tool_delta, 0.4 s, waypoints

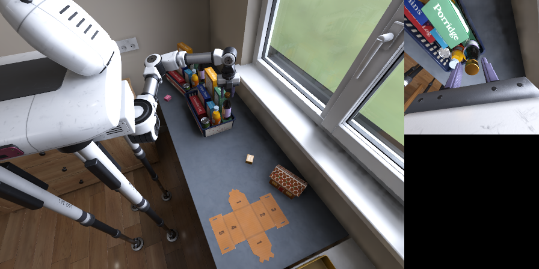R 98 668 797, 1 100 -1, 100 -1 6, 43. Base. Camera 921, -5 78 62, 100 6 0

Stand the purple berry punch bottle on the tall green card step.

R503492443499500504500 B500500500
